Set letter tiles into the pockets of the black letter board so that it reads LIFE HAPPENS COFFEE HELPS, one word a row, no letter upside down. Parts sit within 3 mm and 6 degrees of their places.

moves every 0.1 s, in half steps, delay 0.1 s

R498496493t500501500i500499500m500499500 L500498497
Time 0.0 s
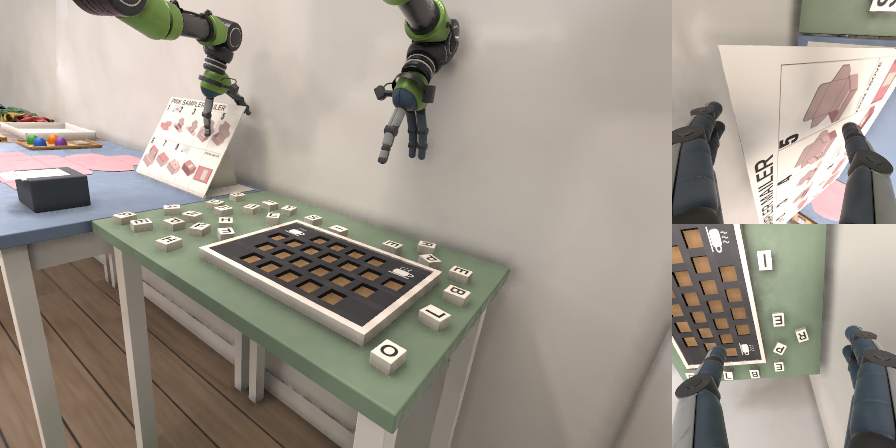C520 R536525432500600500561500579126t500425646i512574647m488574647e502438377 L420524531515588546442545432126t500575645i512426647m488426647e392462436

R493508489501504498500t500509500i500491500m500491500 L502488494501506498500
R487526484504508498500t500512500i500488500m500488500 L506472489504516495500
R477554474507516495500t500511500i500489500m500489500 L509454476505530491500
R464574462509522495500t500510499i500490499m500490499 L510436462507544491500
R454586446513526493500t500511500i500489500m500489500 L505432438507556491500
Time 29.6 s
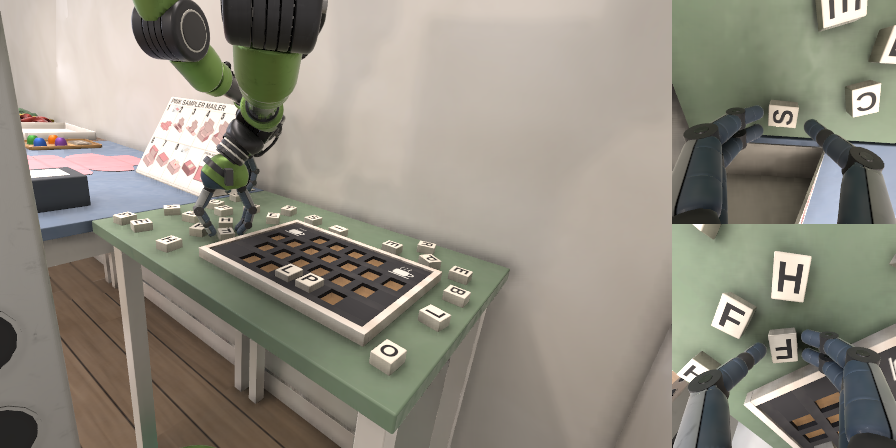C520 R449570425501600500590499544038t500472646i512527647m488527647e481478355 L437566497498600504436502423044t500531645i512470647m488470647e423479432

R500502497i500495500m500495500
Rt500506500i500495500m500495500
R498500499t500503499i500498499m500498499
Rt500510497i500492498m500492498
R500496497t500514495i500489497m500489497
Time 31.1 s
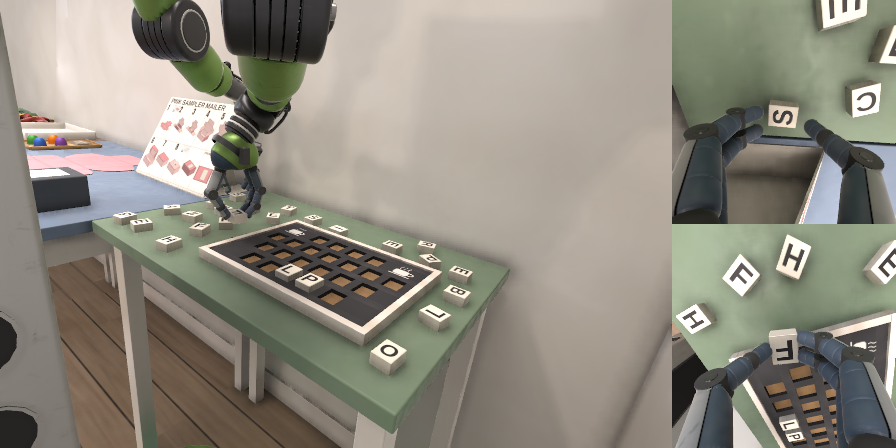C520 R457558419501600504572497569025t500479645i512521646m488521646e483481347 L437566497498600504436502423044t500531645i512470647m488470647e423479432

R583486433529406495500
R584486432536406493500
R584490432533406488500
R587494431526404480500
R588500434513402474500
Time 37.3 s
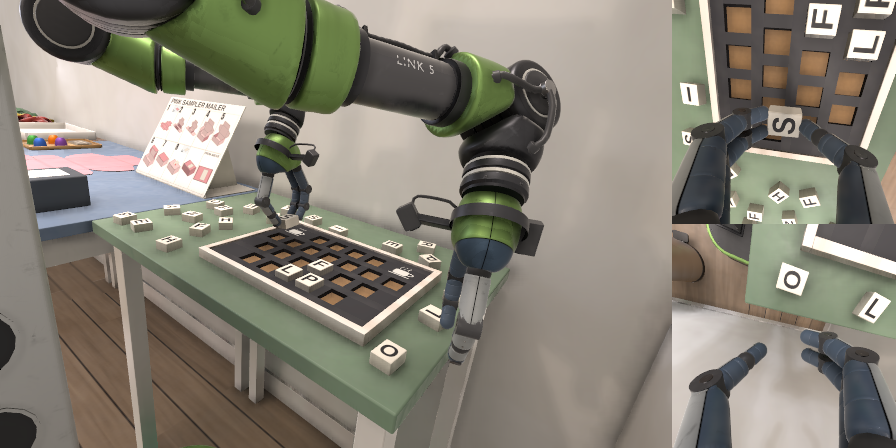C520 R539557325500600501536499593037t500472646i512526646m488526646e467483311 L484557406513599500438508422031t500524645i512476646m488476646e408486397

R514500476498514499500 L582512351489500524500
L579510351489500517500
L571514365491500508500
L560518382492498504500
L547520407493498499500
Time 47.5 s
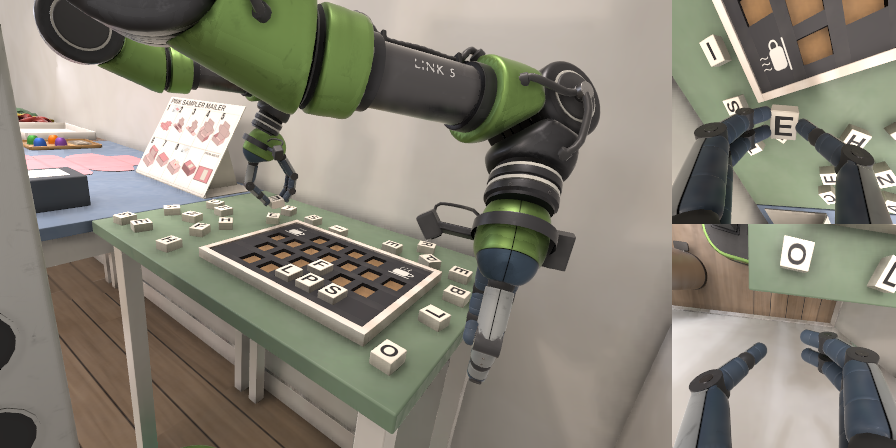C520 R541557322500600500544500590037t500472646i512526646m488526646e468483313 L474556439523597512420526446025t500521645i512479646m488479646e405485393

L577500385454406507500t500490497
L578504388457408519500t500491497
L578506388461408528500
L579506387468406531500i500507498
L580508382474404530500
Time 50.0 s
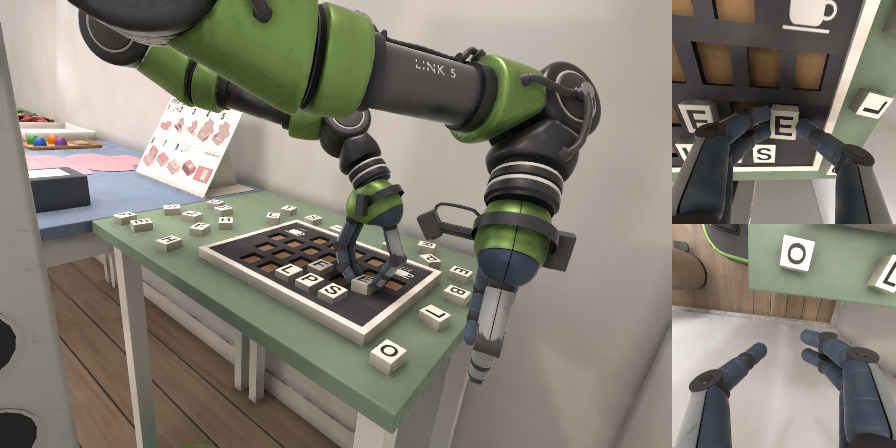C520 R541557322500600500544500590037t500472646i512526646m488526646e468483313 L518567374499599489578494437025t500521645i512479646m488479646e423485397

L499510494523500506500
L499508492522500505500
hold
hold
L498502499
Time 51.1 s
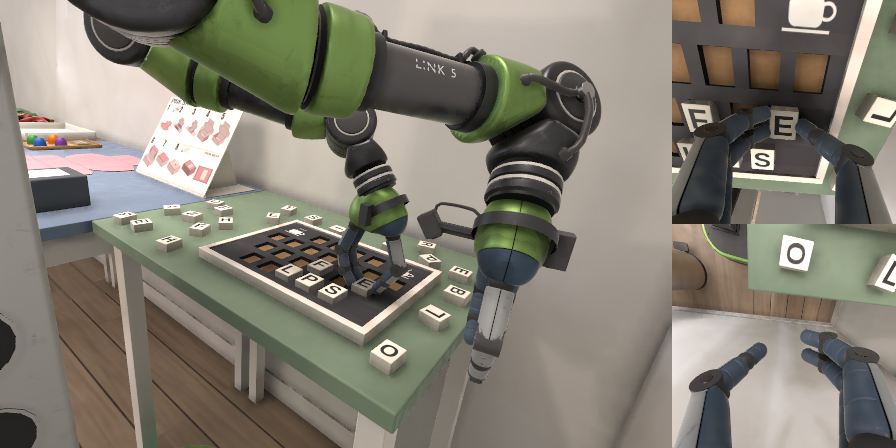C520 R541557322501600500545500589037t500472646i512526646m488526646e468483313 L518568374497600501577503437025t500521644i512478646m488478646e425485396

R512496504504542482500 L497492500t500504500i500497500m500497500
R513496506506550479500 L498478499
R515496507509554479500 L496462502m500498500
R515496507510558480500 L482462519500498500500t500502501i500499500
R517496508511558483500 L464470543500496500500t500502501m500499500
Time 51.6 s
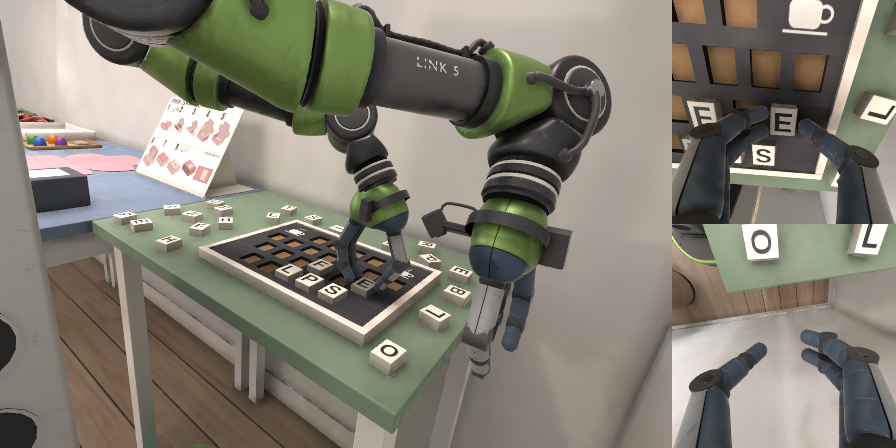C520 R545557323513599501570490571037t500472646i512526646m488526646e467483313 L518564374497600501577503437033t500525644i512474647m488475646e423485396

R517496508513560487500 L440480573500492500500t500502501m500499500
R518496509513560490500 L422484596500488500500
R519498508515560491500 L407488615501486498500
R519500508515560494500 L397490625501486498500
R519500508517560498500 L393492627501486498500
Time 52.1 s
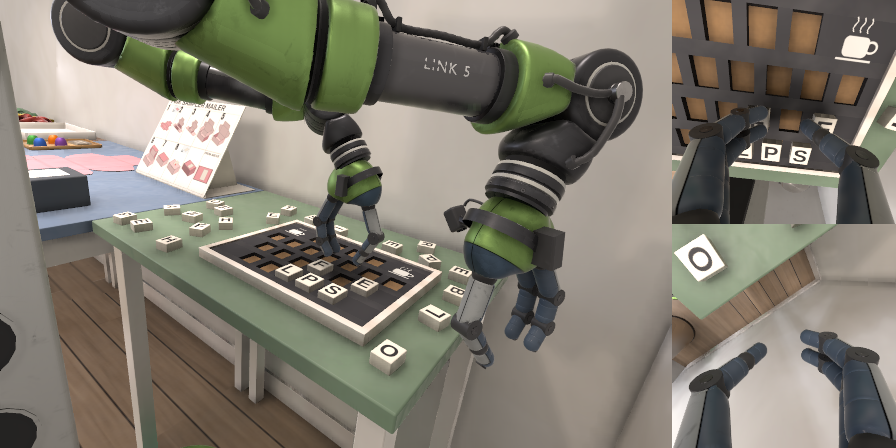C520 R549556325523597502591478536037t500472646i512526646m488526646e469484316 L506561391497600501581503442036t500527645i512474647m488474647e406486397

R519502508516562500500 L390492627501486498500
R519502508517562501500 L387492627503486500500
R522504507516562502500 L385494626503486500500
R522504507516560505500 L385494626502486501500
R522504507514560508500 L384496625502484501500
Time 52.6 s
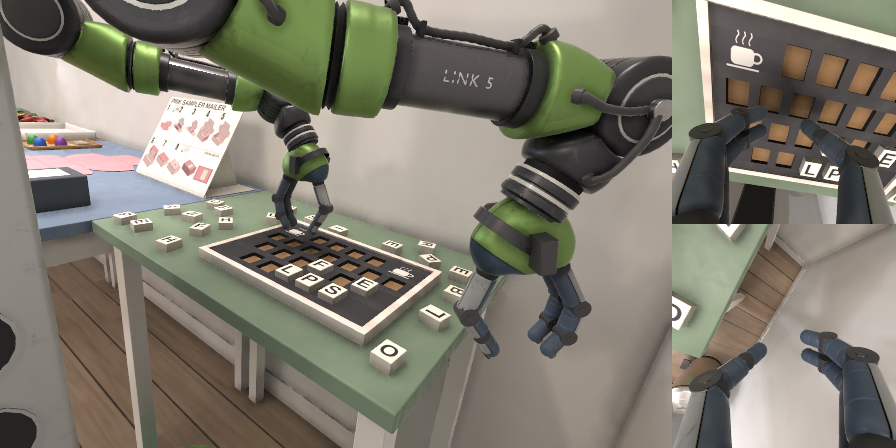C520 R553557326524597502597477493037t500472646i512526646m488526646e473484318 L484559416498600500587501450036t500527645i512474647m488474647e393484388

R522506507511560511500 L382498624502484501500
R522506507510558516500 L381500622503484500500
R522508507509558517500 L378500620503486500500
R522508507508558519500 L376500619502486501500
R522510507505558522500 L374502618502486501500
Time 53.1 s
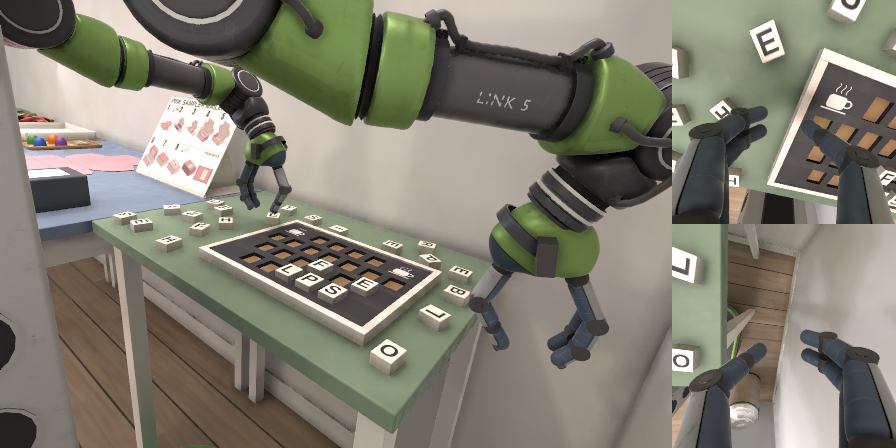C520 R558558328516599502588487454037t500472646i512526646m488526646e480485319 L461559441499600500591501460036t500527645i512474647m488474647e399483378

R521510509503558525500 L373502616502486501500
R522508507503558522500 L369504615502484501500
R521508509501558518500 L367504614502484501500
R518506506500556510500 L365506613499484502500
R515506507501550506500 L365506610499486502500
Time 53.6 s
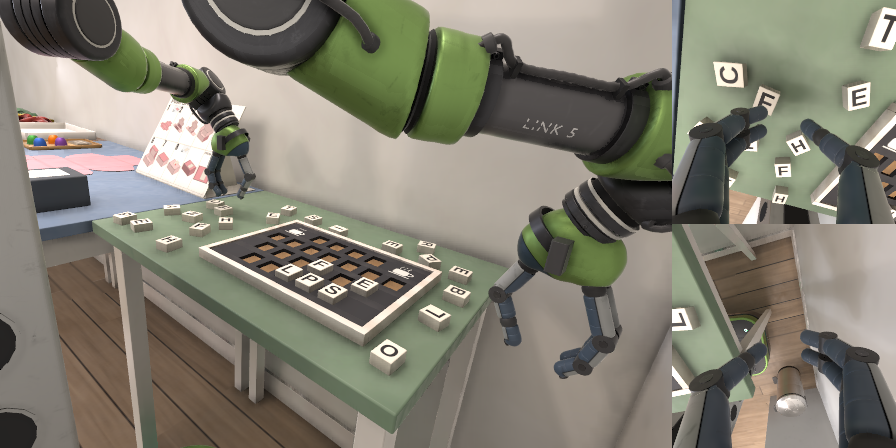C520 R561560329502600500566499425037t500472646i512526646m488526646e488486319 L439559461500600500595500468036t500527645i512474647m488474647e409485384

R512504504502540501500 L365506610499486502500
R508502503500530500500 L365506607502486501500
R504500501 L374504599502486501500
L389504586502488501500
L411502568500490503500
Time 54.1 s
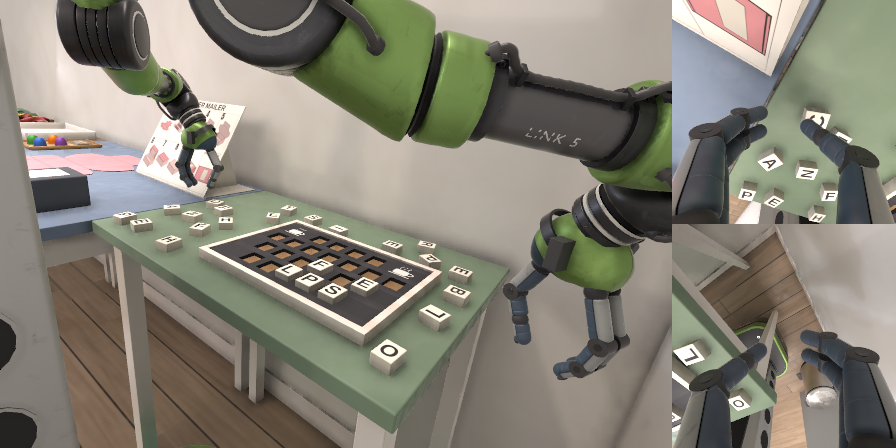C520 R564561330499600500544500410037t500472646i512526646m488526646e488486319 L412561484501600500598499479036t500527645i512474647m488474647e409485407

L433500549
L459500529
L479498514500498500500
hold
hold
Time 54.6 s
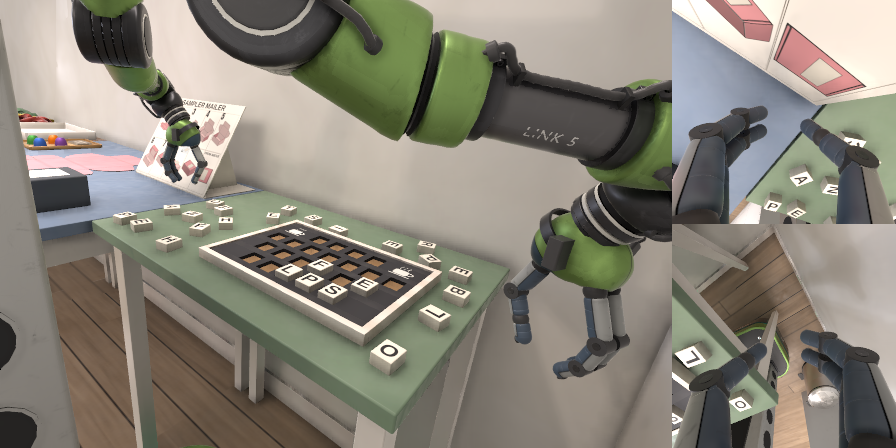C520 R564561330500600500543500410037t500472646i512526646m488526646e488486319 L401561493500600500598500482036t500527645i512474647m488474647e406484415

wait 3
R500500497 L501500498
hold
hold
R500500497 L500498497
L500498497
hold
hold
R501496498 L500494497
R501482498e500482500 L500482497e500482500
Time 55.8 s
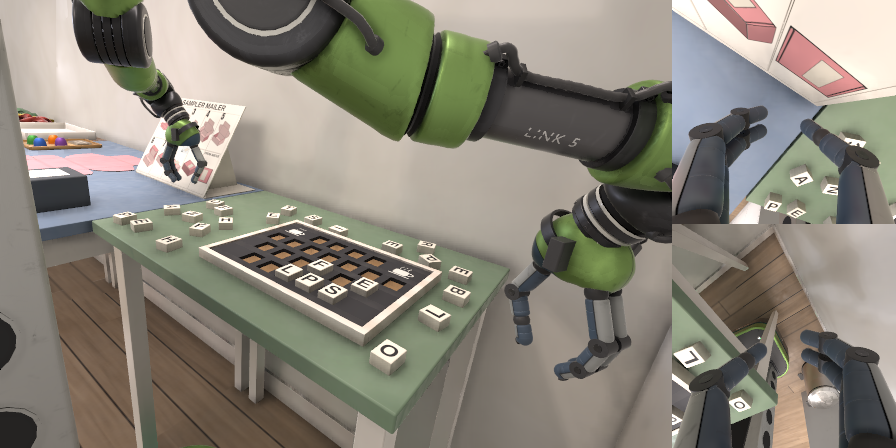C520 R564561330500600500543500410037t500472646i512526646m488526646e488486319 L402561493500600500598500483036t500527645i512474647m488474647e406484415

R498464499e500464500 L498464499e500464500
R498452499e500450500 L498452499e499450502
R498454499e500452500 L498454499e499450502
R498468499e500466500 L500466497e500464500
hold
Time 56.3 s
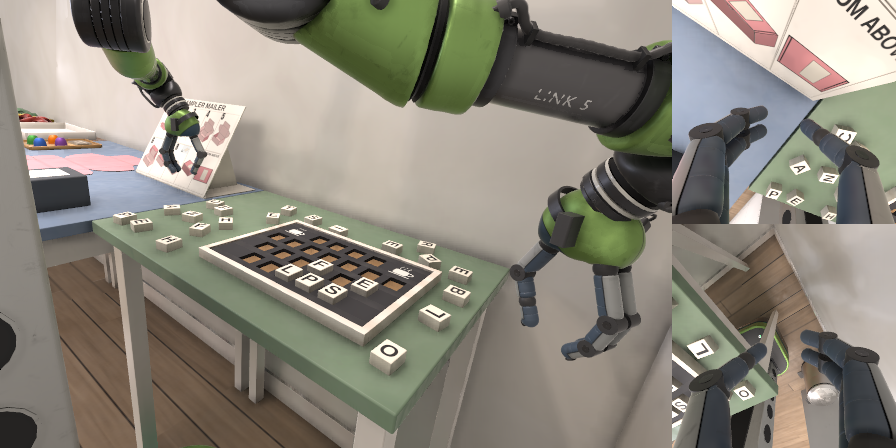C520 R564554330500600500543500410037t500472646i512526646m488526646e488478319 L401554493500600500598500483036t500527645i512474647m488474647e406476415

hold
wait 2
R500498497 L498498499
hold
Rt500499500i500501500m500501500 Lt500502500i500499500m500499500
R487498510501498498500 L504500495500492500500
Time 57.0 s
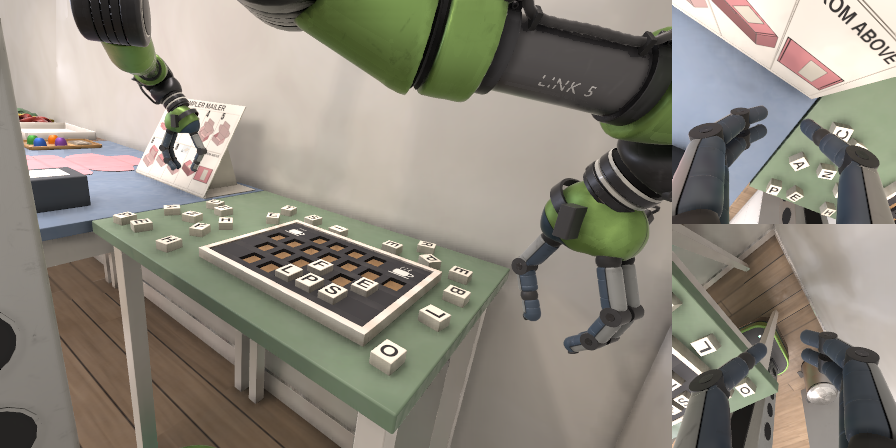C520 R564553330500600500543500410037t500472646i512526646m488527646e488477319 L402553493500600500598500483036t500527645i512474647m488474647e406476415

R468500528501496498500 L510502490500482500500
R442500554500492500500i500501500 L520504485500468500500i500499500
R419500577500486500500 L527506478500456500500
R400500592500484500500 L533506475500446500500
R388502600501482498500 L538508471500438500500
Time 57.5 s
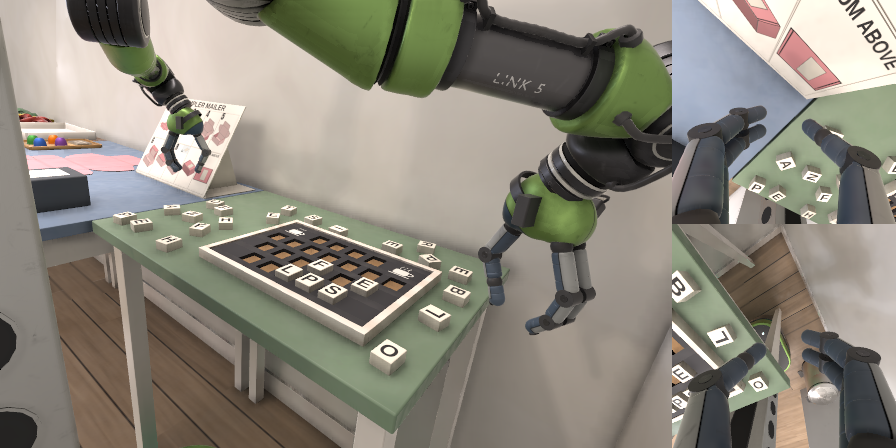C520 R556553339500600499548499412039t500471646i512527647m488527647e482477319 L405554490500600500600500500039t500529645i512473647m488473647e408476411

R380502604503482500500 L542510469500434500500
R377502604503480500500 L543512468500434500500
R374504602503480500500 L543514468502434501500
R369504598502480501500 L542514469502434501500
R365506595502480501500 L542516469502432501500
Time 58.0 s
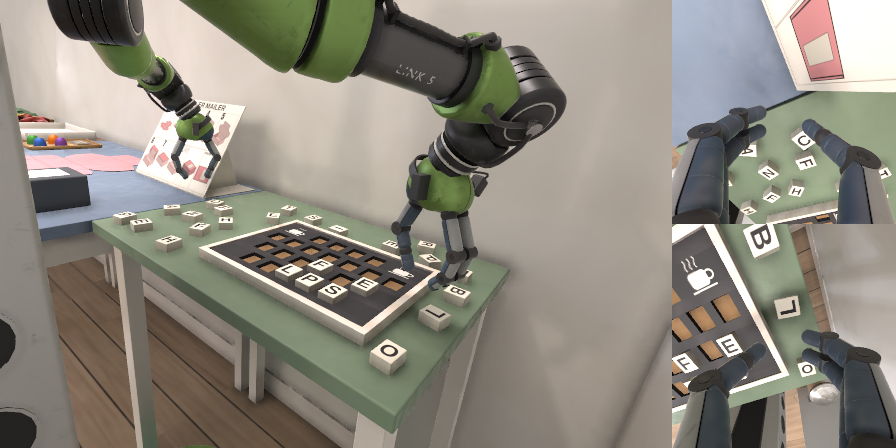C520 R532554360501600499559498419039t500471646i512527647m488527647e469475310 L413556485499600499590501543039t500529645i512473647m488473647e411477397

R363506590502480501500 L542518469500432500500
R361508586503480500500 L542518469501434498500
R357510581504482501500 L542520469502434501500
R355510577503482502500 L539516472502438501500
R352512575503482502500 L538512474502442501500
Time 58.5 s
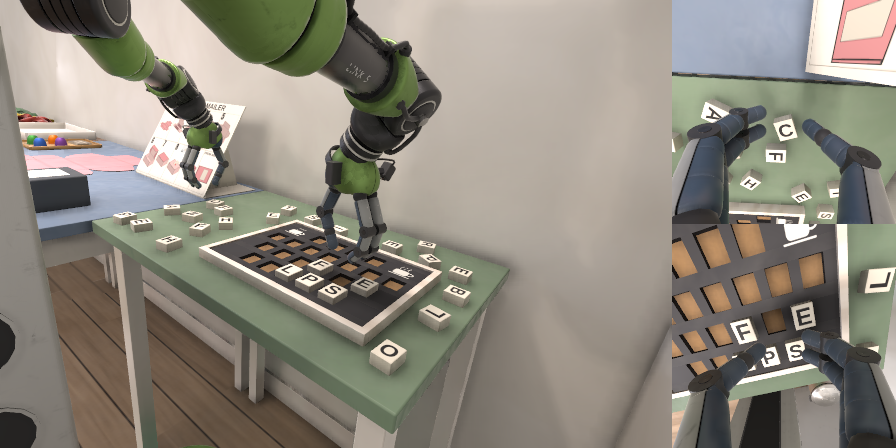C520 R506555378502600499569498428039t500471646i512527647m488527647e473473296 L421560479499600498562502579039t500529645i512473647m488473647e411477385

R350512571503482502500 L532510479503450500500
R347514565502482501500 L528510484503458500500
R343514560502482501500 L521512486501468498500
R343514557502482501500 L516514490501478498500
R341514553502482504500 L509518495501486498500
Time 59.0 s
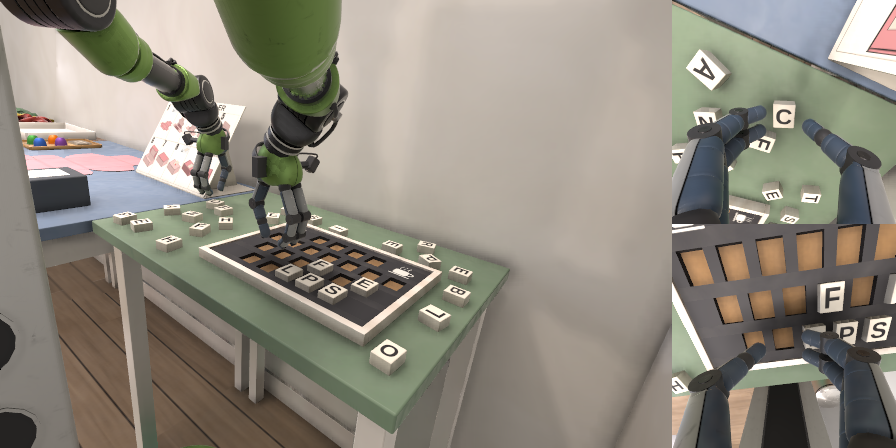C520 R474558393503600499578497438039t500471646i512527647m488527647e489475300 L427563475499600499534502594039t500529645i512473647m488473647e408476380

R340514552502482504500 L504522495500492500500
R339514549500482503500 L501518498
R340510548500482503500
R350510542500484503500 L500504497
R365512536500486503500
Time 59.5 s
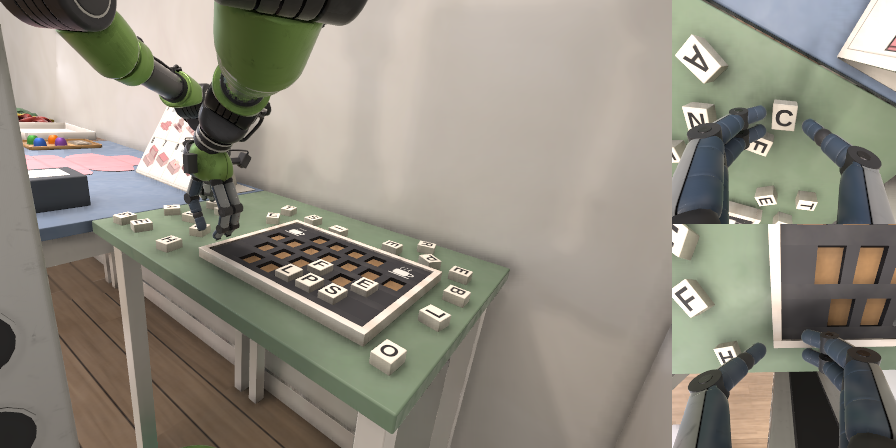C520 R443561403502600499585498448039t500471646i512527647m488527647e489477318 L428566475499600499530502595039t500529645i512473647m488473647e408476381

R389514527500488503500
R416514523
R446516514500494500500
R471518508
R489516501
